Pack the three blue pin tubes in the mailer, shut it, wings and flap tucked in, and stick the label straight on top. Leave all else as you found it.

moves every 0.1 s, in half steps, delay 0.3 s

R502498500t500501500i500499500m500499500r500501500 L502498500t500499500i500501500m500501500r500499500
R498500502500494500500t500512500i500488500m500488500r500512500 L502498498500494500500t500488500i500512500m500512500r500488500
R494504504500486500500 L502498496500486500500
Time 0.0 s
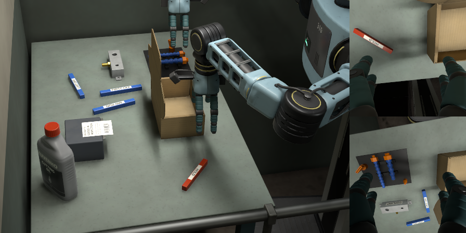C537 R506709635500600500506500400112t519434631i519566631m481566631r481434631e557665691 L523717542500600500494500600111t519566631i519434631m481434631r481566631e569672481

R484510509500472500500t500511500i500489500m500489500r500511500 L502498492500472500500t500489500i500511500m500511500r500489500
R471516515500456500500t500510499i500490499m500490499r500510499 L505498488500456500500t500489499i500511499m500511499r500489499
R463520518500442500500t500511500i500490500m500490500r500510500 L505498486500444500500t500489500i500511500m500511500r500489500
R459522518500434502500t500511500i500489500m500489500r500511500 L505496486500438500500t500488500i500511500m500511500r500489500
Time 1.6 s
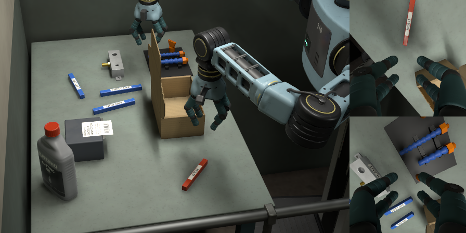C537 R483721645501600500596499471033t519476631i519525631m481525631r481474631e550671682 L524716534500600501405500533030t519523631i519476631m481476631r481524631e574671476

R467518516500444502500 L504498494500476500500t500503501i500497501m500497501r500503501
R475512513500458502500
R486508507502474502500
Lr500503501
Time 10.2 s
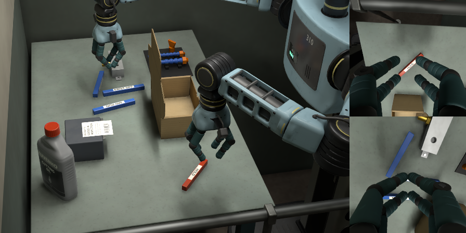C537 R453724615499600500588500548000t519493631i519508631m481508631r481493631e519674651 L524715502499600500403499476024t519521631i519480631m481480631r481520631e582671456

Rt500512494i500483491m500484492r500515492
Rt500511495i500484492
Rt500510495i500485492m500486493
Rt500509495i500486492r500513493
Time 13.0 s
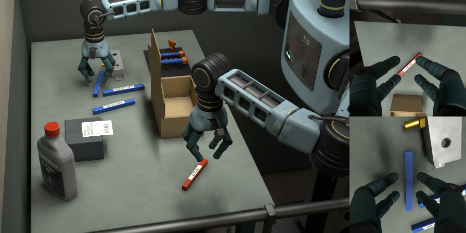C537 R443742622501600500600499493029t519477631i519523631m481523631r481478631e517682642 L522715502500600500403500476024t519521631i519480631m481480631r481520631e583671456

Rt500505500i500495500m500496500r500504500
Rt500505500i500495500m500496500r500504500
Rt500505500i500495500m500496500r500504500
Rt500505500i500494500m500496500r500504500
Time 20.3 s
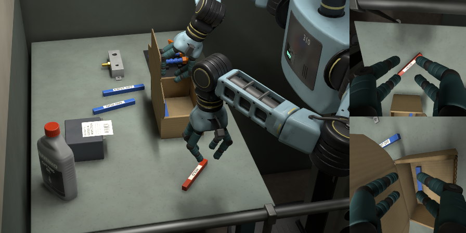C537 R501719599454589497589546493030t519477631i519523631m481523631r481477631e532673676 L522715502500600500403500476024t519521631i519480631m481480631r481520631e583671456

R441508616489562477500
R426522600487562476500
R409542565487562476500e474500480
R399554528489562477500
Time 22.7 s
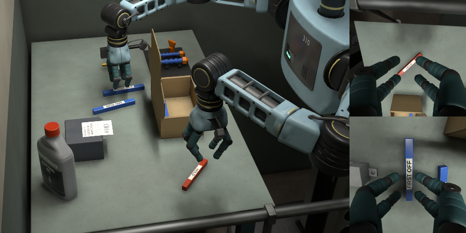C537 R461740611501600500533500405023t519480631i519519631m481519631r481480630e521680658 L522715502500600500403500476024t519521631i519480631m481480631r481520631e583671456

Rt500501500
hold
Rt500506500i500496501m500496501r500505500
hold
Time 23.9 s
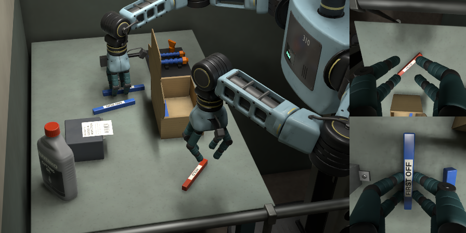C537 R460746610500600500533500405012t519488632i519515632m481515632r481486632e521683657 L522715502500600500403500476024t519521631i519480631m481480631r481520631e583671456

Ri500484493
Rt500510496m500486494
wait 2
R504482501
R505464507500496500500
R515446534500488500500
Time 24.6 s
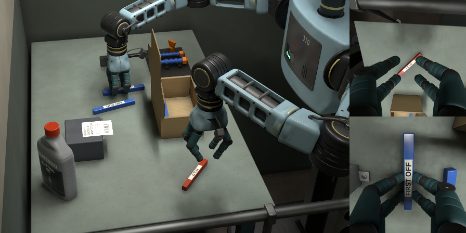C537 R460746610500600500533500405010t519488631i519514631m481513631r481487631e521683657 L522715502500600500403500476024t519521631i519480631m481480631r481520631e583671456

R528438566500476500500
R547442593500466500500
R558448604500458500500
R574452597500450500500
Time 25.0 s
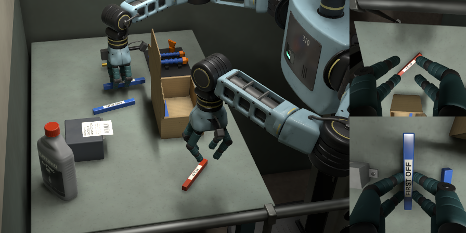C537 R462739614500600500537500407010t519488631i519514631m481513631r481487631e522681659 L522715502500600500403500476024t519521631i519480631m481480631r481520631e583671456

R590450580500444498500
R606450549502440498500
R616450514502438498500
R614458475502438498500
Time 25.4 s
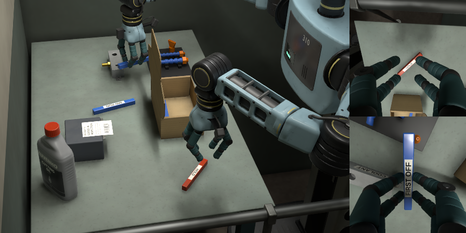C537 R473730631499600500560500420010t519488631i519514631m481513631r481487631e532678676 L522715502500600500403500476024t519521631i519480631m481480631r481520631e583671456

R606466440501440496500e514486509
R590476412501442496500
R574484392501446496500
R556494379500450498500
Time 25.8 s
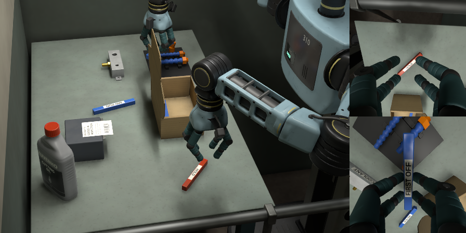C537 R492722632498600500586501448010t519488631i519514631m481514631r481487631e544676688 L523715502500600500403500476024t519521631i519480631m481480631r481520631e583671456

R541500372498454498500
R528506367498456498500
R518510367498458498500e425492399
R507514368498458500500
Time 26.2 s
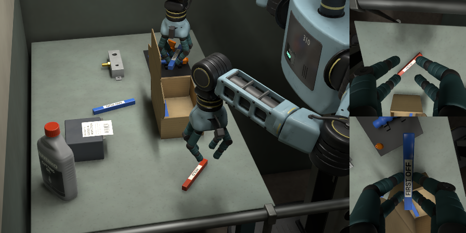C537 R504720613499600501598501479010t519488631i519514631m481513631r481487631e539674683 L522715502500600500403500476024t519521631i519480631m481480631r481520631e583671456

R500516375498462502500
R496514399498470502500
R498510428498480502500
R501504461498488500500
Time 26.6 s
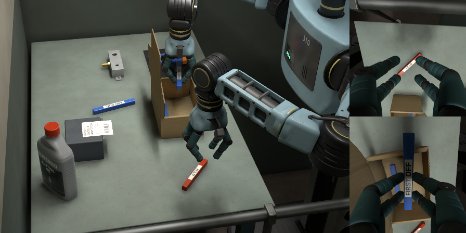C537 R507722590500600501600500505010t519488631i519514631m481513631r481487631e525673666 L522715502500600500403500476024t519521631i519480631m481480631r481520631e583671456

hold
R500500498
hold
hold
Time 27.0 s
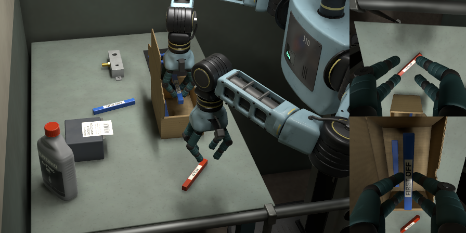C537 R506723577500600501599500517010t519488631i519514631m481513631r481487631e520673653 L522715502500600500403500476024t519521631i519480631m481480631r481520631e583671456

R502498500
hold
R502506500
R502520500
R502542502
R502568502
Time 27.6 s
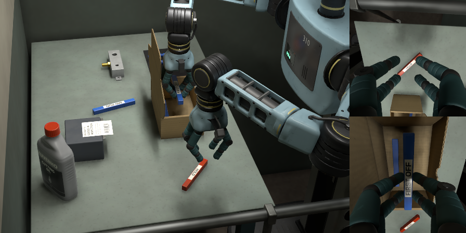C537 R506724577500600500599500517010t519488631i519514631m481513631r481487631e519673652 L522715502500600500403500476024t519521631i519480631m481480631r481520631e583671456

R503580503
R504578501
R504564501
R502546500500500502500
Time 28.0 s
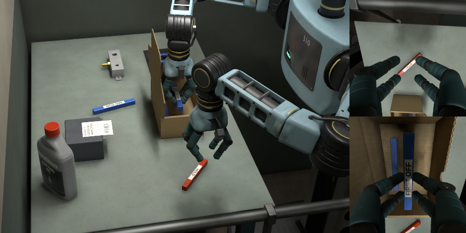C537 R506731577500600500599500517010t519488631i519514631m481513631r481487631e519676653 L522715502500600500403500476024t519521631i519480631m481480631r481520631e583671456

R502528500t500505498i500492497m500493497r500507497
Rt500499500i500499500m500499500r500499500
Rt500498500i500502500m500502500r500498500
Rt500496500i500504500m500504500r500496500
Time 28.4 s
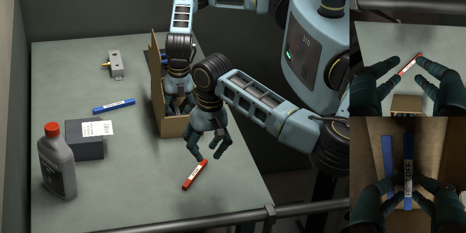C537 R506742577500600500599500517010t519488631i519514631m481513631r481487631e519682652 L522715502500600500403500476024t519521631i519480631m481480631r481520631e583671456

R502498502
Rt500497500
Rm500501500r500499500
Rt500498500
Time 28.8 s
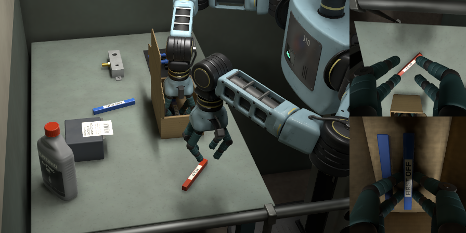C537 R506745577500600500599500517014t519486631i519516632m481516631r481485631e519683652 L522715502500600500403500476024t519521631i519480631m481480631r481520631e583671456

hold
hold
R502482500
R502462500
R503430503t500499500
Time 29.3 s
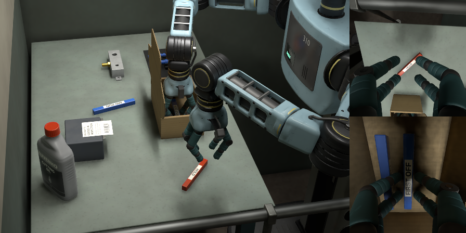C537 R506745577500600500599500517019t519483631i519519632m481518631r481483631e519682652 L522715502500600500403500476024t519521631i519480631m481480631r481520631e583671456

R506404508t500494500i500505500m500505500r500494500
R515386514e505448513
R520378519
R521374523500504498500i500502499
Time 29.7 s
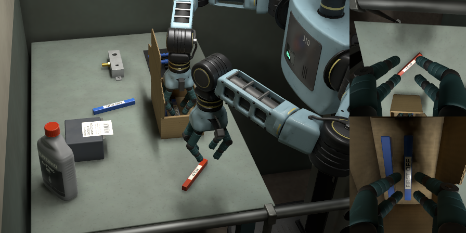C537 R506736577500600500599500517021t519482631i519519632m481518631r481483631e519680653 L522715502500600500403500476024t519521631i519480631m481480631r481520631e583671456

R517374524500506498500
R509374525502508498500
R499374524502510500500e514436501
R487374522502514500500e522418501
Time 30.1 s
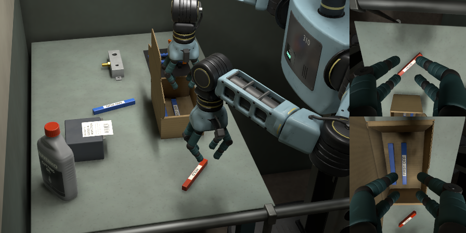C537 R509715581499600499599501516030t519477631i519523631m481523631r481477631e521671656 L522715502500600500403500476024t519521631i519480631m481480631r481520631e583671456

R473378520500520500500e530406496
R457384519500528498500e530412486
R438394519500536500500e527422473
R414418515500546500500e521436462
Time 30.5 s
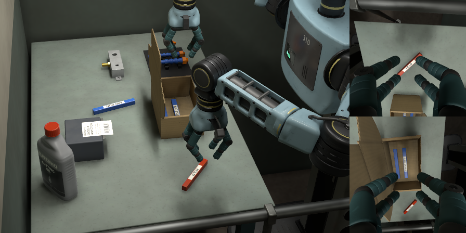C537 R508692585499600500600501509031t519477631i519523631m481523631r481477631e523659657 L522715502500600500403500476024t519521631i519480631m481480631r481520631e583671456

R396444513500554502500e510454449
R387484509502560502500e496480444
R388522507502562502500
R398560506502562502500
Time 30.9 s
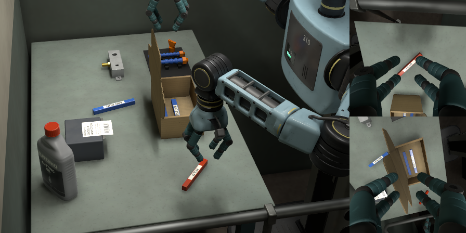C537 R495674588501600500599499485031t519477631i519523631m481523631r481477631e528645653 L523715502500600500403500476024t519521631i519480631m481480631r481520631e583671456

R410586506502558502500
R427604504501552504500
R439614505499546504500
R452622503500542502500
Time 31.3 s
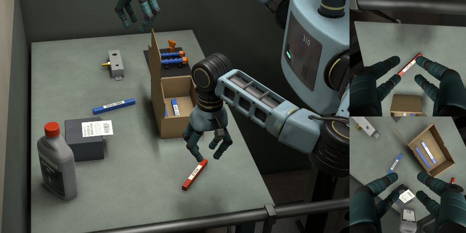C537 R476679589501600500586499449031t519476631i519523631m481523631r481477631e526644643 L522715502500600500403500476024t519521631i519480631m481480631r481520631e583671456

R462626504500538502500
R472630504500536502500
R479630503500532502500
R485628503500530502500
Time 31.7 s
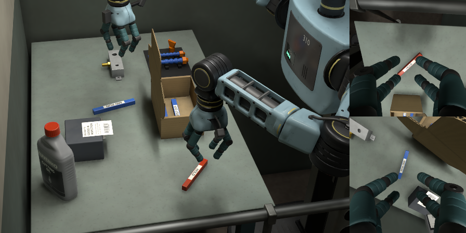C537 R465699589501600500568500427031t519476631i519523631m481523631r481477631e522652640 L522715502500600500403500476024t519521631i519480631m481480631r481520631e583671456

R489620504500526500500
R493598503500522500500
R495568503500516502500
R500536502
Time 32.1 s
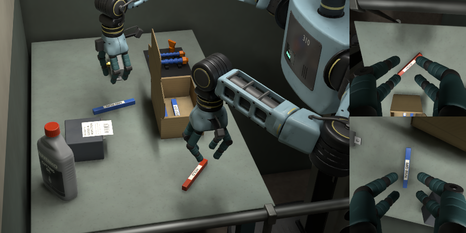C537 R460721590500600500552500414031t519476631i519523631m481523631r481477631e519661640 L522715502500600500403500476024t519521631i519480631m481480631r481520631e583671456

hold
hold
hold
hold
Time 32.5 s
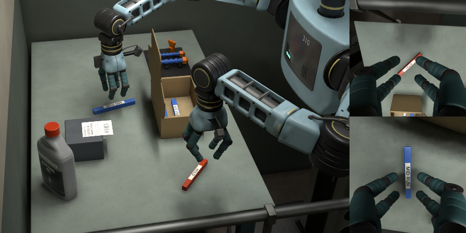C537 R459733590500600500544500410031t519476631i519523631m481523631r481477631e517667639 L522715502500600500403500476024t519521631i519480631m481480631r481520631e583671456

R502512500t500502500i500498500m500497500r500502500
R502528502t500505498i500493498m500492497r500508498
R502546502t500502500i500498500m500497500r500502500
R502554502t500505499i500493498m500493498r500507498
R502550502500498500500t500500501i500500501m500500501r500501500
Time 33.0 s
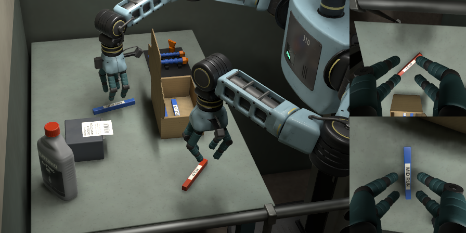C537 R459734590500600500544500410029t519477631i519523631m481522631r481478631e517668639 L522715502500600500403500476024t519521631i519480631m481480631r481520631e583671456

R504540501t500504499i500494499m500494499r500507499
R504522501t500501500i500500501m500499500r500501500
Rt500500501i500501501m500503501r500497501
hold
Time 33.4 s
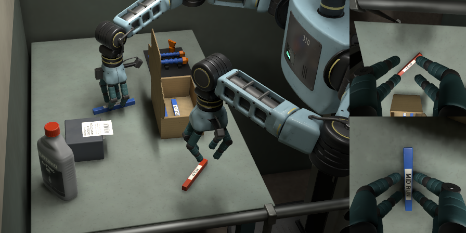C537 R459744590500600500544500410021t519481631i519518630m481517630r481483630e517672638 L522715502500600500403500476024t519521631i519480631m481480631r481520631e583671456

Rt500503501i500497501m500498501r500502502
Rt500505500r500503501
Rt500506499i500495500r500504500
Rt500506500i500495500m500495500r500506500
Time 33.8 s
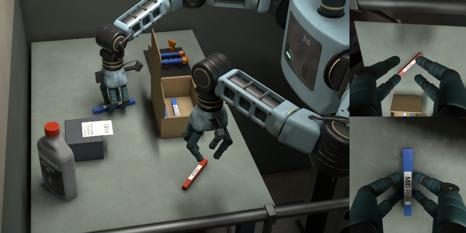C537 R459746590500600500545500411021t519481631i519518631m481518631r481482630e517673638 L522715502500600500403500476024t519521631i519480631m481480631r481520631e583671456

Rt500501500i500499500m500495500
Rt500502499i500497499m500497499r500503499
Rt500505497i500491496m500492496r500507496
Rt500509496i500485494m500487494r500513494
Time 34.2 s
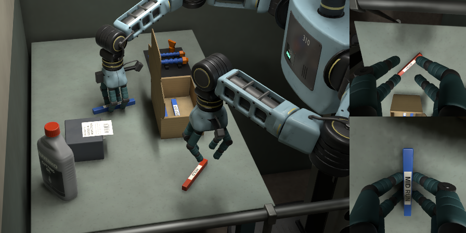C537 R459746590500600500545500411012t519486632i519515632m481514631r481485632e517673638 L522715502500600500403500476024t519521631i519480631m481480631r481520631e583671456

Rt500510496i500484493m500485493r500515493
hold
hold
R502482502r500514494
R502464509
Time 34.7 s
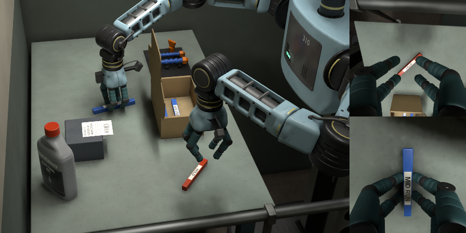C537 R459746590500600500545500411010t519487631i519513631m481513631r481487631e517673638 L522715502500600500403500476024t519521631i519480631m481480631r481520631e583671456

R501442533500498500500
R502430562500494500500
R503432593500480500500
R509444613500466500500
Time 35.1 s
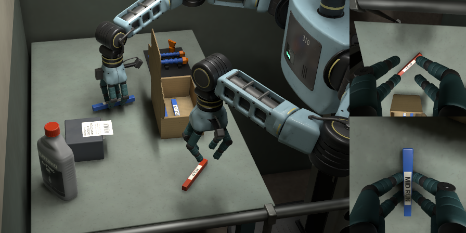C537 R459742591500600500545500411010t519487631i519513631m481513631r481487631e517672639 L522715502500600500403500476024t519521631i519480631m481480631r481520631e583671456

R513456622500454500500
R517460623500448498500
R526458621500444498500
R535454617502440498500
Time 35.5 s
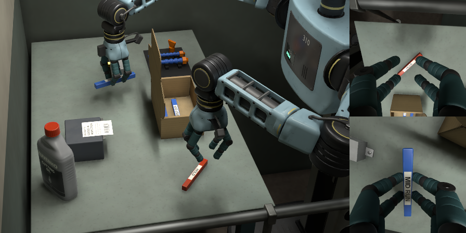C537 R460731607500600500557500418010t519487631i519513631m481513631r481487631e520667651 L522715502500600500403500476024t519521631i519480631m481480631r481520631e583671456

R549450610502438500500
R562446596502436500500
R579442575500436498500
R596442548500436498500
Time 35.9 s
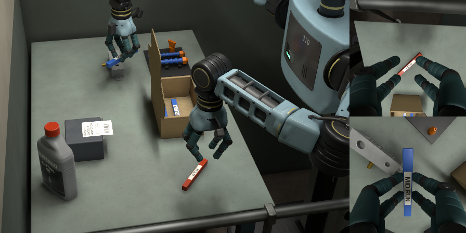C537 R464723629500600500582500442010t519487631i519513631m481513631r481487631e528665668 L522715502500600500403500476024t519521631i519480631m481480631r481520631e583671456

R605450509502440498500e560504553
R609458473502446498500e543500535
R602472439502454498500e520494513
R589486414500464498500e499488496
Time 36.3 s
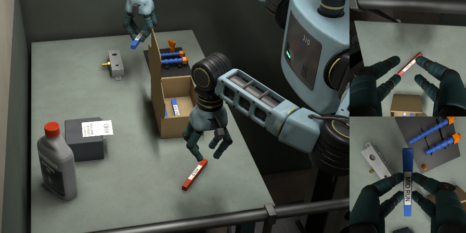C537 R479713641499600499598501478010t519487631i519513631m481513631r481487631e540666683 L522715502500600500403500476024t519521631i519480631m481480631r481520631e583671456

R575500396500474498500
R563512387499480496500
R549522382498484498500
R538530377498488498500
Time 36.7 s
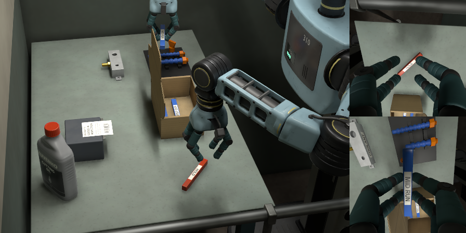C537 R496709630498600500600502505010t519487631i519513631m481513631r481487631e546665688 L522715502500600500403500476024t519521631i519480631m481480631r481520631e583671456

R526536377498492500500e434474419
R518540377498494500500e435476409
R511544379e438484404
R505544386498498500500e444494403
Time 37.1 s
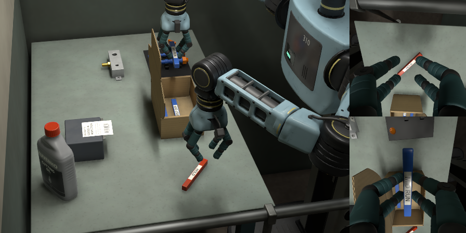C537 R504713609499600501599501514010t519487631i519513631m481513631r481487631e538661679 L522715502500600500403500476024t519521631i519480631m481480631r481520631e583672456

R504538409498498500500
R502526437
R504514466
hold
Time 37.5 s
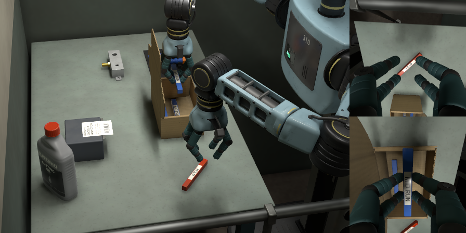C537 R505721588500600501599500516010t519487631i519513631m481513631r481487631e527657663 L522715502500600500403500476024t519521631i519480631m481480631r481520631e583671456

hold
hold
hold
hold
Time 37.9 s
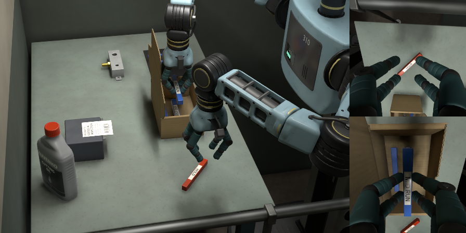C537 R505723582500600501599500517010t519487631i519513631m481513631r481487631e523658655 L522715502500600500403500476024t519521631i519480631m481480631r481520631e583671456

R502510500
R502524500
R502546500
R502562502
R502566502
R502560500
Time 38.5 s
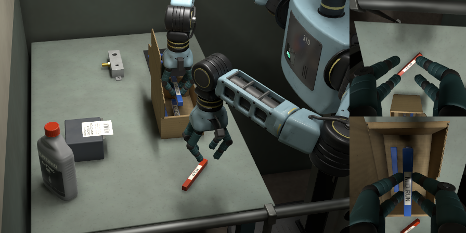C537 R505725582500600500599500517010t519487631i519513631m481513631r481487631e523659655 L522715502500600500403500476024t519521631i519480631m481480631r481520631e583671456

R502546500
R502530500t500507498i500489496m500490496r500510496
R502516502t500502499i500496499m500496499r500504499
Rt500499500i500501500m500501500r500499500
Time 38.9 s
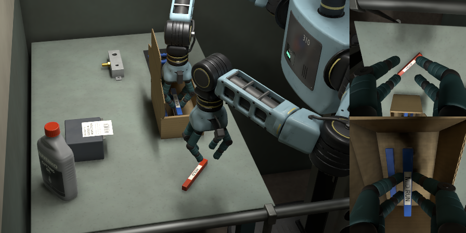C537 R505737582500600501599500517010t519487631i519513631m481513631r481487631e521663654 L522715502500600500403500476024t519521631i519480631m481480631r481520631e583671456

Rt500497500i500503500m500503500r500497500
hold
hold
Rt500499500i500501500m500502500
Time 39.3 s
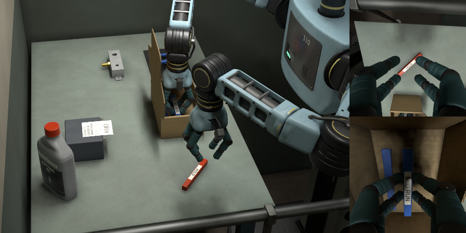C537 R505741582500600500599500517011t519487631i519514631m481513631r481486631e521665654 L522715502500600500403500476024t519521631i519480631m481480631r481520631e583671456

R502498500t500499500i500501500r500499500
Rt500499500
Rt500499500i500501500
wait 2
R502482502 L495490513500500502500
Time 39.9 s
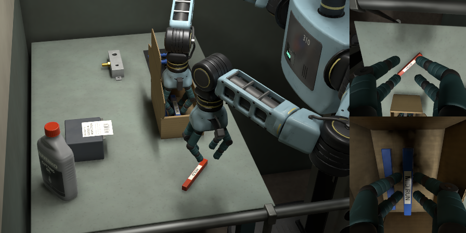C537 R505741582500600500599500517018t519483631i519517631m481517631r481483631e521665654 L522715502500600500403500476024t519521631i519480631m481480631r481520631e583671456

R503460503 L488478526499500506500
R503426503e511466507 L474458550497500512500
R505400507499498504500e517456514 L462442569496502518500
R508386527496494516500e531452542 L454430584495502521500
R513388552494488527500t500494500i500506500m500506500r500494500e547460572 L451426587494502525500
R508402582491484539500t500482500i500518500m500518500r500482500 L451422589495502530500
